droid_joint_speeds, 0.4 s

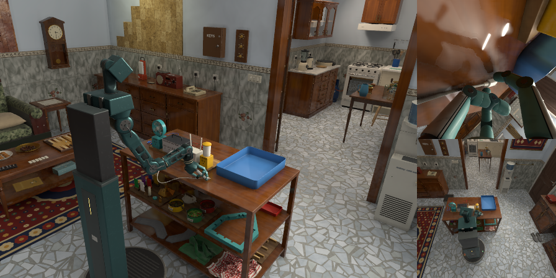R joints 20 21 87 -5 -101 39, 531 -245 7, 37 -64 -67, 34 -58 74, 34, tips 0 30 107, 20 12 152, -20 12 152. Torso joints 643. Base. Camera -939 -1239 1040, 77 51 -39, 56 -83 3

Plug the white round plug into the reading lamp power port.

[0.00, 0.00, 0.00, 0.00, 0.00, 0.00, 0.86, 0.000, 0.000, 0.000, -0.040, -0.024, -0.004, 0.043, -0.024, -0.010, 0.000, 0.000, 0.000, 0.000]
